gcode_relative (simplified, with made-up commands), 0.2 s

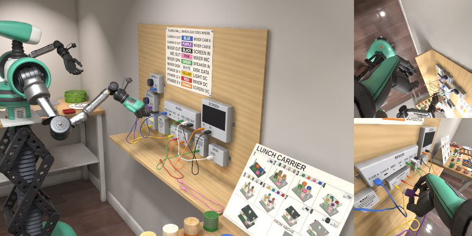R 520 -424 230, 51 10 -85, 31 -95 7, 7, tips 19 31 107, 18 63 108, 7 45 63, -10 43 56, -22 42 51. L 406 253 408, 35 -91 -21, -10 -25 96, 20, tips 15 -29 124, 21 -64 125, 4 -65 125, -12 -65 122, -28 -67 109. Base. Camera -285 -2025 737, 51 82 -28, 85 -53 1

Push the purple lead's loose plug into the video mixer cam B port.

T1 G91 G1 X33.3 Y-10.8 Z1.4 A-0.2 B0.0 C-7.4 S0.0
T2 G91 G1 X0.0 Y0.0 Z0.0 A0.0 B0.0 C0.0 S20.3
